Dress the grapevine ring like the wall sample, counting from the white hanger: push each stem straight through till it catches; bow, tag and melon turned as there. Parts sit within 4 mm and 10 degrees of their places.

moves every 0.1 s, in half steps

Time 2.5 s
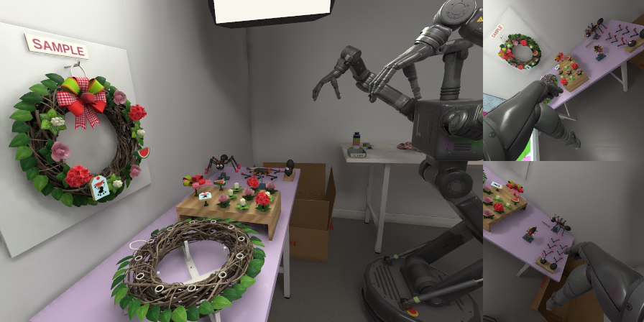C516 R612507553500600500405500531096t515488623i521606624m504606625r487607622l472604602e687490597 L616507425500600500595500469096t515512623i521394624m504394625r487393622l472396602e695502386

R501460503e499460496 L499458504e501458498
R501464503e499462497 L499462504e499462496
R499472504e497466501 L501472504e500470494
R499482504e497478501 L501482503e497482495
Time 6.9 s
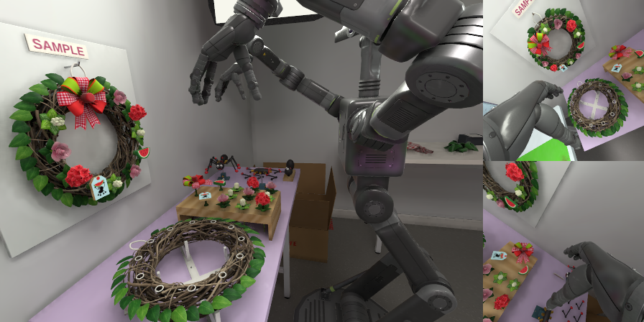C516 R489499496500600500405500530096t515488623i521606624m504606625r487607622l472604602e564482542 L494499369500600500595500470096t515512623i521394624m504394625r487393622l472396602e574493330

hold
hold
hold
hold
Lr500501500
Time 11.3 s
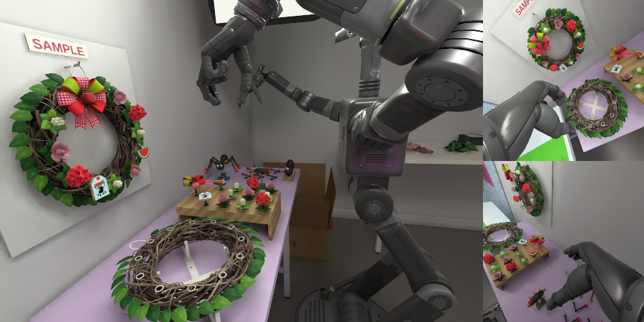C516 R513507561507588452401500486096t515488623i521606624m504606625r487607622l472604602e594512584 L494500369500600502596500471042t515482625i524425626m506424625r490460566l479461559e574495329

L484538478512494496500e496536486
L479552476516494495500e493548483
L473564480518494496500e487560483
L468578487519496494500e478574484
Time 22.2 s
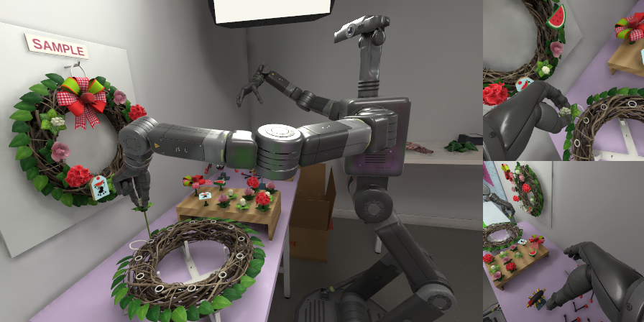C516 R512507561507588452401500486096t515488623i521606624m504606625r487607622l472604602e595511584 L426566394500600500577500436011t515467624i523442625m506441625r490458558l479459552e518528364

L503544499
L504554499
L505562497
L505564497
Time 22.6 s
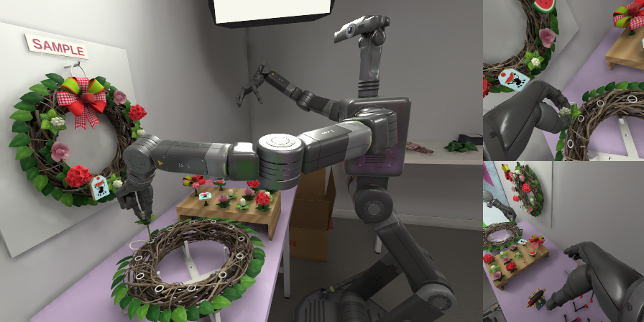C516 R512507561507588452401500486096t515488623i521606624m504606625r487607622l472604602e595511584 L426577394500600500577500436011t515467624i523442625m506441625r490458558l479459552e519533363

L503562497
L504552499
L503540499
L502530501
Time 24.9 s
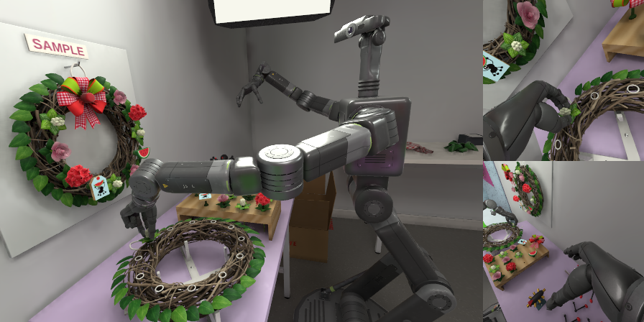C516 R512507561507588452401500486096t515488623i521606624m504606625r487607622l472604602e595511584 L426590394500600500577500436012t514469625i524442625m506441625r490458557l478459552e519539363

L504486501t500502500i500498500m500497500
L504474501t500503500i500497500m500497500
L510452508500502500500t501509499i500491500m500491500r500502502l500500502
L521434520500506500500t501513499i500485500m500486500r500501505l501502503
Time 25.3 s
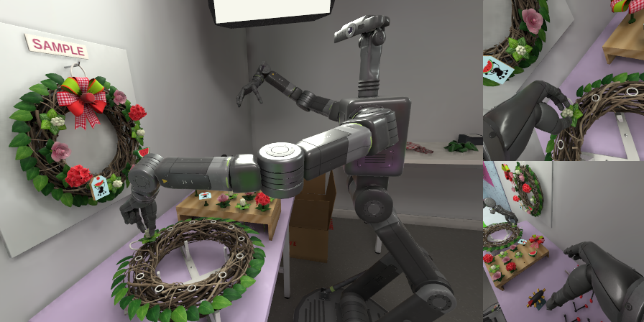C516 R512507561507588452401500486096t515488623i521606624m504606625r487607622l472604602e595511584 L427586394500600500577500436022t515473624i524437625m506436625r490458558l478459552e520537362

L542434539500510500500t500516500i500482500m500483500r500501503l501501505
L562456561500512500500t500516500i500482500m500483500r500500502
L576478574500516500500t500512500i500487500m500487500r500500502l500500503e523490463
L581492580500518500500i500492500
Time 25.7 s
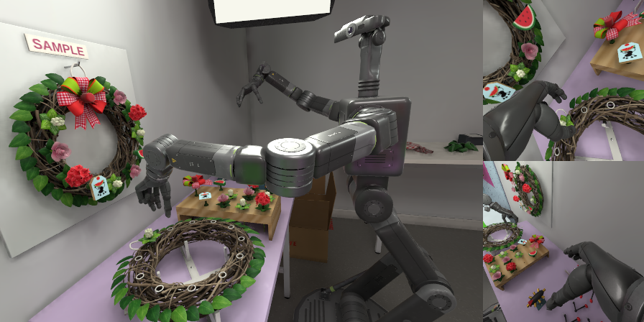C516 R512507561507588452401500486096t515488623i521606624m504606625r487607622l472604602e595511584 L437577405500600499571500430062t515492624i524415625m506415625r490459562l479461557e523534356

L581498580501518498500r500500502l500500502
L580502582501518498500r500500502
L579502579503520499500r500500502
L579500579502520501500
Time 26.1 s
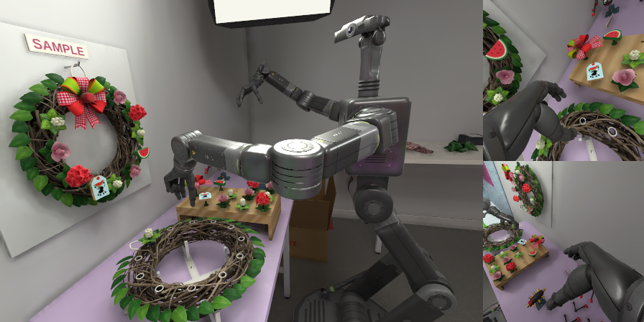C516 R512507561507588452401500486096t515488623i521606624m504606625r487607622l472604602e595511584 L450577419500600499563500423068t515495624i524412625m506412625r490459564l478461559e526535352

L581500580500518500500r500501501e500498500
L582502581500518500500r500501501e492498510
L581502580501518498500e492500512
L575502576501516498500e487504519
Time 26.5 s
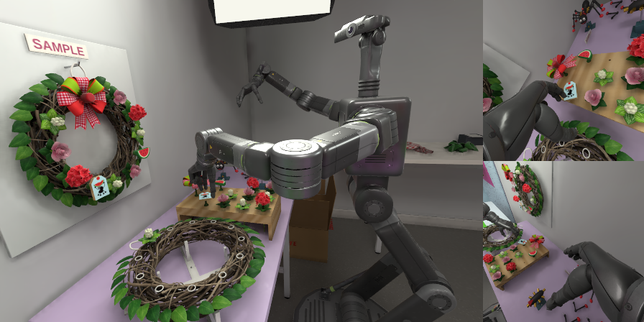C516 R512507562507588452401500486096t515488623i521606624m504606625r487607622l472604602e595511584 L467578437500600500552500414068t515495624i524412625m506412625r490460566l478461559e525535353

L565504564500512500500e487504519
L546506545500508500500e492504512
L527504526
L511500510
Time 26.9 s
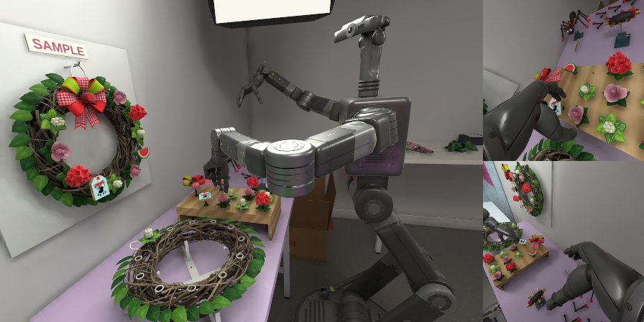C516 R512507562507588452401500486096t515488623i521606624m504606625r487607622l472604602e595511584 L476579447500600499546500411068t515495624i524412625m506412625r490460566l478461559e523535356

hold
hold
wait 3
L501498496
hold
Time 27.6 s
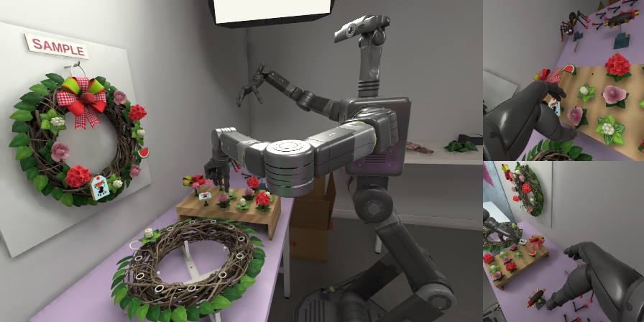C516 R512507562507588452401500486096t515488623i521606624m504606625r487607622l472604602e595511584 L477579448500600500546500411068t515495624i524412625m506412625r490460566l478461559e523535357

hold
hold
L503512499t500496500i500504500m500503500
L502528501t500494500i500506500m500505500
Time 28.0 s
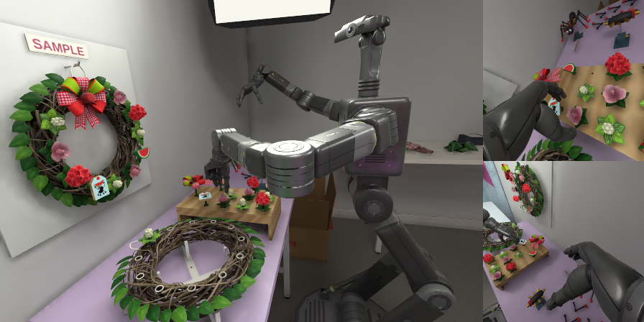C516 R512507562507588452401500486096t515488623i521606624m504606625r487607622l472604602e595511584 L477580447500600500546500411064t515493624i524414625m506413625r490460566l478461559e523535356

L502552501t500494500i500506500m500505500
L501566498502500501500t500494500i500506500m500505500
L501560498t500495500i500505500m500505500
L501542498t500496500i500505500m500505500
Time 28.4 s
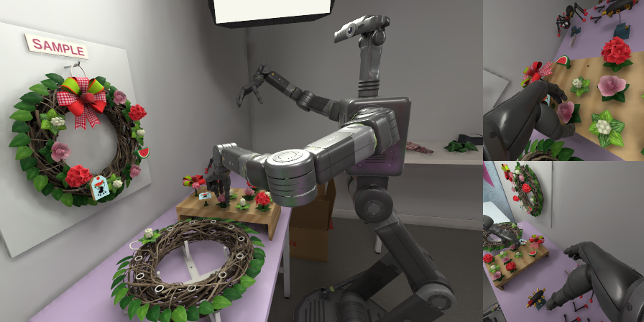C516 R512507562507588452401500486096t515488623i521606624m504606625r487607622l472604602e595511584 L477592448500600500546500411050t515486624i524421625m506420625r490460566l478461559e524540357

L502520501t500496500i500505500m500505500
Lt500496500i500505500m500505500
Lt500496500i500505500m500505500
Lt500496500i500505500m500505500
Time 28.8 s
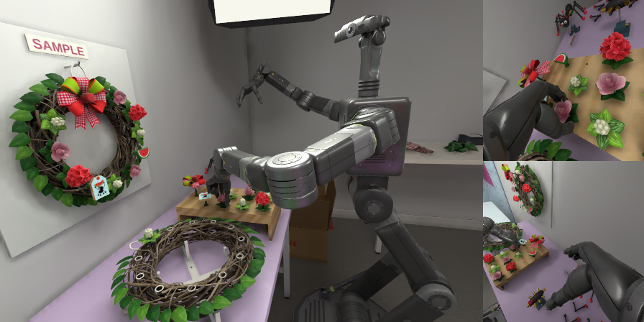C516 R512507562507588452401500486096t515488623i521606624m504606625r487607622l472604602e595511584 L477594448500600500546500411039t515481624i524428625m506426625r490460566l478461559e524541357

L501496498t500496500i500504500m500505500
Li500504500m500505500
Lt500496500i500504500m500505500
Lt500496500i500504500m500505500
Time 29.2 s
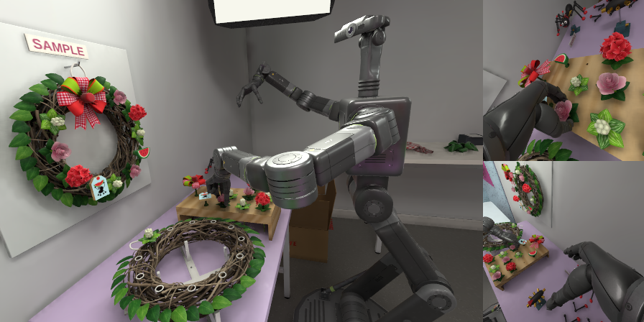C516 R512507562507588452401500486096t515488623i521606624m504606625r487607622l472604602e595511584 L477594448500600500546500411030t515477624i524433625m506433625r490460566l478461559e524541357

Lt500496500i500505500m500505500
Lt500496500i500499500m500505500
Lt500501500m500505500
Lt500497499i499502499m500501499
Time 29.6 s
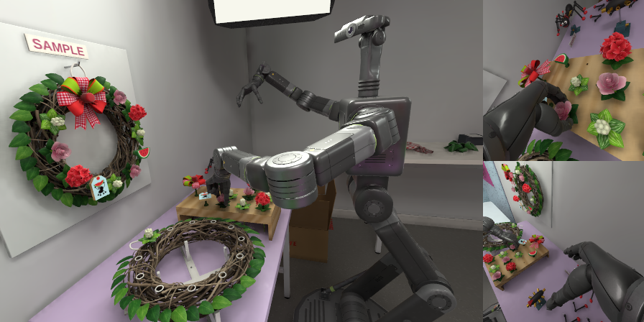C516 R512507562507588452401500486096t515488623i521606624m504606625r487607622l472604602e595511584 L477594448500600501546501411026t515476624i524433625m506437626r490460566l478461559e524541357

Lt500494499i499505500m500502499r500500497l501500498
Lm500501499
Li500503500m500502499r500500497l501500497
L503488499i500504499m500504499r500500497
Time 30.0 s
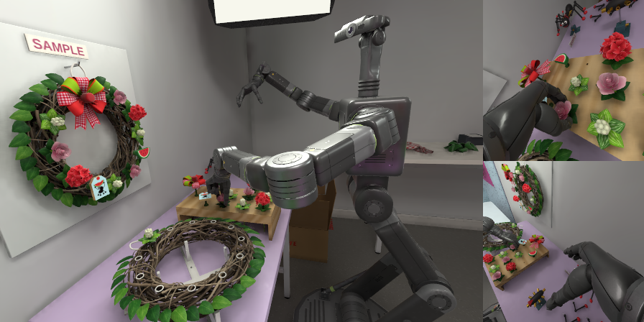C516 R512507562507588452401500486096t515488623i521606624m504606625r487607622l472604602e595511584 L477594448500600501546501411022t515473624i524436626m507437625r490460563l479460556e524541357

L503472499l500500498
L501440498t500495499r500499498l500500498
L503408499r500499498l500499498e494462500
L501384496e494452500
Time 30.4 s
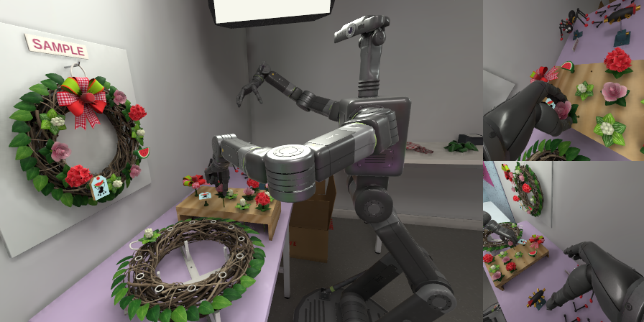C516 R512507562507588452401500486096t515488623i521606624m504606625r487607622l472604602e595511584 L477581448500600501546501411021t515473624i524436625m507438625r490459560l479460554e523538356

L499378489e496454499
L491394465500498500500e507462485
L480426428498496499500e522470465
L470456395
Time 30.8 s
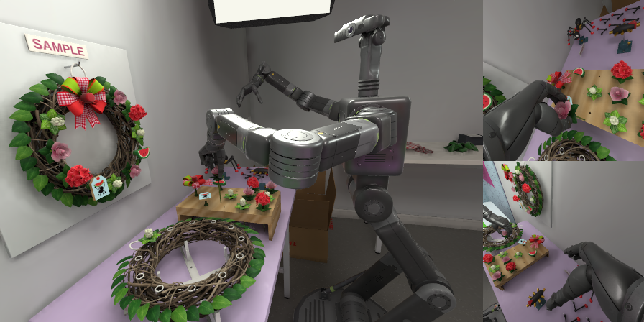C516 R512507562507588452401500486096t515488623i521606624m504606625r487607622l472604602e595511584 L474563439500600500548500412020t515473624i524437625m507438625r490459559l479459554e525530353

L466478381500496500500
L465490378500496500500
L465496378500494500500
L465494380
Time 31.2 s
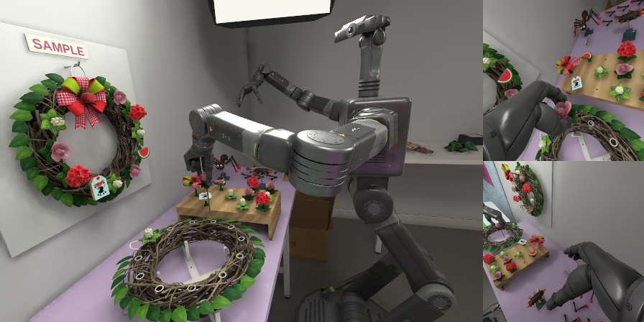C516 R512507561507588452401500486096t515488623i521606624m504606625r487607622l472604602e595511584 L468561415500600501551501414020t515472624i524437625m507438625r490459559l479459554e533529344

L465494380500494500500
L466494381t502496500i499504499r499499499
L466494381498494499500
L466494381e515490486
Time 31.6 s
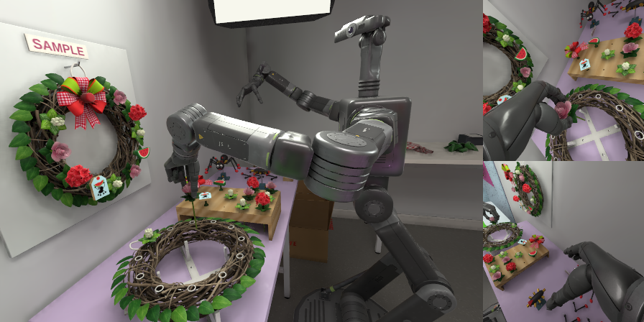C516 R512507561507588452401500486096t515488623i521606624m504606625r487607622l472604602e595511584 L461560391500600500553500415019t516472624i523437625m507439625r490459559l479459554e539529338

L466494381498494499500
L466494383
L466494381500496500500
L466496383500496500500
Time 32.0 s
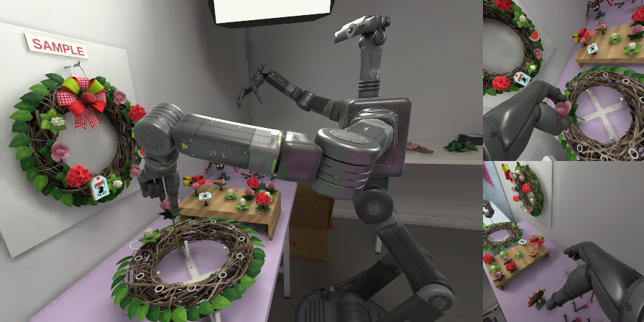C516 R512507561507588452401500486096t515488623i521606624m504606625r487607622l472604602e595511584 L454559368500600501556500417019t516472624i523437625m507439625r490459559l479459554e540528338

L465498385
L471504404497496501500t499496499
L481510430
L491512463
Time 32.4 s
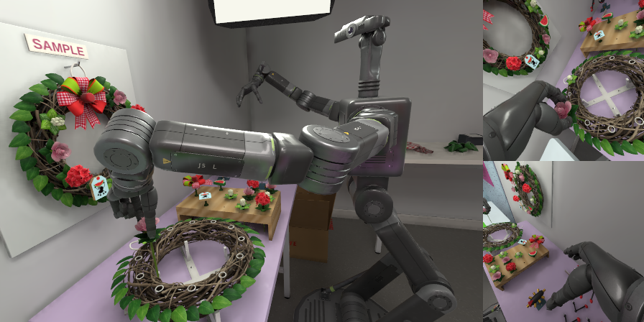C516 R512507561507588452401500486096t515488623i521606624m504606625r487607622l472604602e595511584 L449561351500600501557500418019t515472624i523438625m507439625r490459559l479459554e534527343

L499504485
hold
hold
hold
hold
